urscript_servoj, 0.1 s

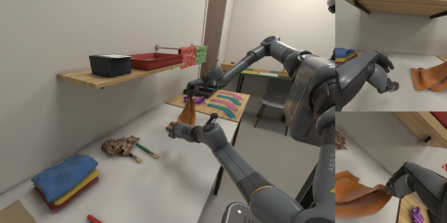R joints 98 81 -121 119 25 -33 95, 624 -213 976, 22 2 -98, 97 13 22, 0, tips 19 36 124, 24 54 126, 6 52 125, -13 48 121. L joints 3 65 -43 129 -12 -36 118, 511 131 912, 33 -61 -72, -94 -29 -19, 41, tips 17 -18 124, 26 -76 124, 6 -76 125, -15 -76 121. Torso joints 648. Base. Camera 262 688 1317, 46 -77 -43, -85 -52 2
servoj([1.7175, 1.4136, -2.1059, 2.0699, 0.4360, -0.5832, 1.6644]) # right
rq_move(254) # right
set_thumb([0.019, 0.036, 0.124]) # right
set_index([0.024, 0.054, 0.126]) # right
set_middle([0.006, 0.052, 0.125]) # right
set_ring([-0.013, 0.048, 0.121]) # right
servoj([0.0582, 1.1408, -0.7464, 2.2466, -0.2099, -0.6226, 2.0598]) # left
rq_move(145) # left
set_thumb([0.017, -0.018, 0.124]) # left
set_index([0.026, -0.076, 0.124]) # left
set_middle([0.006, -0.076, 0.125]) # left
set_ring([-0.015, -0.076, 0.121]) # left
set_torso([0.648])
set_base([0.000, 0.000, 0.0000])

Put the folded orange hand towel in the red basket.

servoj([1.7184, 1.4140, -2.1064, 2.0698, 0.4372, -0.5815, 1.6623]) # right
rq_move(255) # right
set_thumb([0.024, 0.079, 0.100]) # right
set_index([0.022, 0.024, 0.111]) # right
set_middle([0.006, 0.039, 0.118]) # right
servoj([0.2400, 1.1083, -0.8802, 2.2051, -0.0908, -0.6424, 1.9332]) # left
set_ring([-0.016, -0.077, 0.121]) # left
set_base([0.000, 0.000, 0.0001])
